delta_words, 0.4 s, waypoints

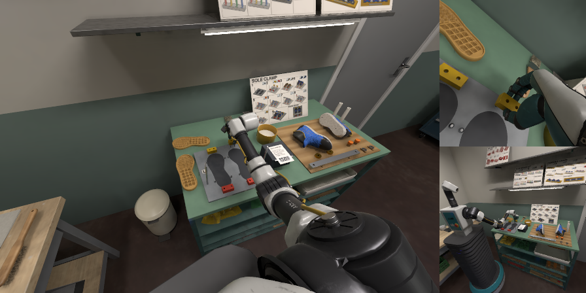R 74 608 646, 0 100 0, -32 0 95, 19, tips 15 29 124, 24 63 125, 6 62 126, -10 42 56, -22 42 51. Base. Head -30 45. Camera 671, 0 71 70, 100 0 0

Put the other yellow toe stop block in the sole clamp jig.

R left 1 down 10 ccw 3 tipleft 1 close 15t502521493i499490497m500488495r500499501l500500500 E501500
